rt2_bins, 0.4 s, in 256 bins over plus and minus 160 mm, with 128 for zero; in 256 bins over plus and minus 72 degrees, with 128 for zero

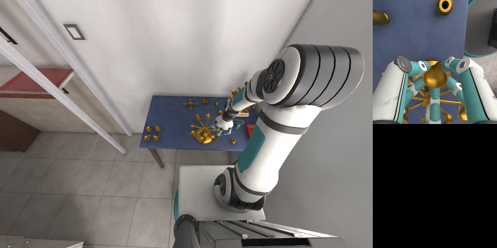R 434 -46 125, 3 4 -100, -47 88 2, 34, tips 0 -27 147, 26 -8 147, 15 20 147, -13 19 146, -22 -8 146. Base. Camera 12 186 846, 55 -1 -84, -1 -100 0

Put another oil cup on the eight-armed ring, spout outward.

0 128 128 128 128 128 128 194 128 123 129 133 127 129 131 133 129 125 132 129 123 127 129 128 128 128
